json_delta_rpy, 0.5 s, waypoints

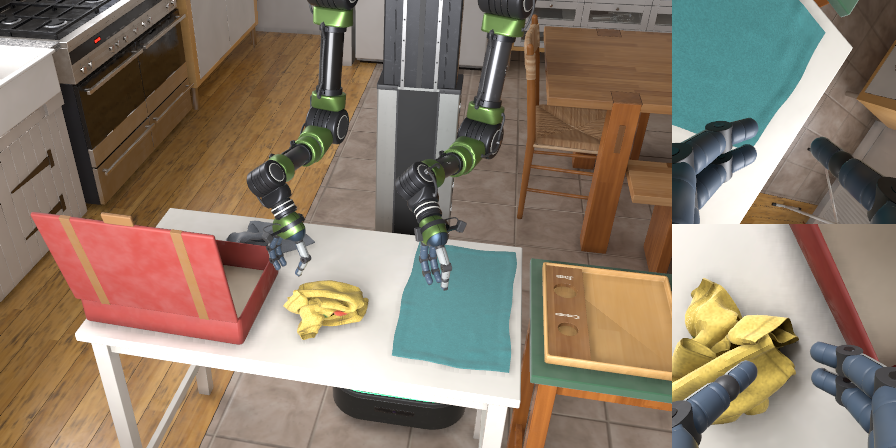R 524 -254 125, 11 -2 -99, -43 -90 -3, 42, tips 0 -30 146, 12 29 147, -12 29 147. L 596 126 191, 33 20 -92, 81 44 39, 41, tips 0 30 145, 12 -28 147, -12 -29 146. Base. Camera 1919 169 1232, -81 -17 -56, -20 98 -1

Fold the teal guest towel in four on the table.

{"right": {"position": {"x": 96.3, "y": 182.8, "z": 15.6}, "rotation": {"roll": 0.5, "pitch": 3.2, "yaw": 10.5}, "index": {"index_x": 0.0, "index_y": 0.5, "index_z": -0.2}, "middle": {"middle_x": 0.0, "middle_y": 0.5, "middle_z": -0.2}}, "left": {"position": {"x": 30.8, "y": 97.9, "z": -21.5}, "rotation": {"roll": -6.9, "pitch": 12.7, "yaw": 9.6}, "thumb": {"thumb_x": 0.0, "thumb_y": 0.7, "thumb_z": -0.3}, "index": {"index_x": 0.0, "index_y": -0.2, "index_z": -0.1}, "middle": {"middle_x": 0.0, "middle_y": -0.4, "middle_z": 0.1}}, "base": {"forward": 0.0, "left": 0.1, "turn_left": 0.0}}
